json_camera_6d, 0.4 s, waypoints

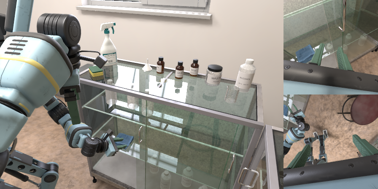R -184 35 548, 0 86 51, 28 49 -83, 110. L -105 267 1081, 67 9 73, 47 71 -52, 34. Camera 1453, 0 -86 -50
{"right": {"position": [-0.184, 0.035, 0.548], "rotation": [0.959, -0.143, 0.246, 0.284, 0.486, -0.826], "gripper": 0.110}, "left": {"position": [-0.105, 0.267, 1.081], "rotation": [0.573, -0.694, -0.437, 0.468, 0.714, -0.520], "gripper": 0.034}}

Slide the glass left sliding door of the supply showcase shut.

{"right": {"position": [-0.184, 0.034, 0.548], "rotation": [0.959, -0.143, 0.246, 0.284, 0.486, -0.826], "gripper": 0.110}, "left": {"position": [-0.047, 0.234, 1.049], "rotation": [0.272, -0.923, -0.272, 0.668, 0.385, -0.637], "gripper": 0.034}}
